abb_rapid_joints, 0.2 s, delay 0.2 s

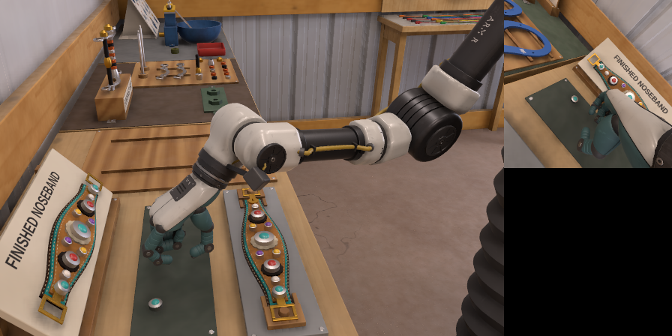R joints 18 16 82 13 -61 4, 547 -353 35, 3 0 -100, 99 -10 3, 15, tips 17 25 106, 17 68 107, 7 43 74, -10 41 66, -22 39 60. Torso joints 435. Base. Camera 749 207 498, -45 -77 -46, -86 51 0
MoveAbsJ [17.7,16.1,81.5,13.3,-60.8,3.6], vmax, fine, tool0;
g_MoveTo 15.3;
Set_thumb [17.4,25.5,105.9];
Set_index [17.2,68.0,107.5];
Set_middle [6.6,43.5,74.2];
Set_ring [-9.9,40.6,65.6];
Set_little [-21.5,39.5,59.6];
Set_torso [434.6];
Set_base [0.0,0.0,0.0];

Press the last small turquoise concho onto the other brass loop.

MoveAbsJ [29.0,9.5,64.6,7.0,-54.8,1.8], vmax, fine, tool0;
g_MoveTo 15.4;
Set_thumb [17.4,25.4,105.9];
Set_index [16.9,68.1,107.3];
Set_middle [6.6,43.5,74.3];
Set_ring [-9.9,40.6,65.3];
Set_little [-21.3,39.5,59.7];
